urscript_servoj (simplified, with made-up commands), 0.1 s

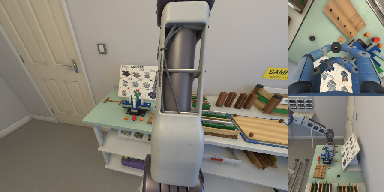R joints 58 21 101 0 58 -127, 589 -452 166, 0 0 -100, 37 93 0, 21, tips 19 -17 146, 18 19 146, -18 5 142, -18 -6 142. Torso joints 315. Base. Head -52 31. Camera 295 119 511, 52 -68 -51, -79 -61 0
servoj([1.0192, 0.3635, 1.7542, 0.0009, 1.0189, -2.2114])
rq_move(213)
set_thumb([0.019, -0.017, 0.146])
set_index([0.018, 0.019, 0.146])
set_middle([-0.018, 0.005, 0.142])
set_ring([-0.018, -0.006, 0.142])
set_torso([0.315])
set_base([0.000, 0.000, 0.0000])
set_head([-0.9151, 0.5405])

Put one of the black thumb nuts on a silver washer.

servoj([0.8997, 0.3559, 1.7348, 0.0009, 1.0538, -2.3307])
rq_move(244)
set_thumb([0.019, -0.001, 0.139])
set_index([0.018, -0.005, 0.136])
set_middle([-0.018, -0.005, 0.138])
set_ring([-0.018, 0.004, 0.138])
set_base([0.000, 0.000, -0.0003])
